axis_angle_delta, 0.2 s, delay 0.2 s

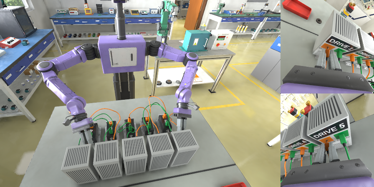R 662 -235 162, 75 22 -63, -1 -94 -34, 15. L 666 272 162, 74 -23 -63, -1 -94 34, 15. Base. Camera 1016 -43 787, -73 15 -66, 18 98 2

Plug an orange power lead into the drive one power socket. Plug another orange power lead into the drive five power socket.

right position: 1.3 0.0 -0.2; rotation: 0.25 -0.73 -0.64 0.8; gripper: 0.0
left position: 1.2 0.0 -0.3; rotation: -0.04 -0.90 0.44 1.1; gripper: 0.0
base: 0.0 0.0 0.0
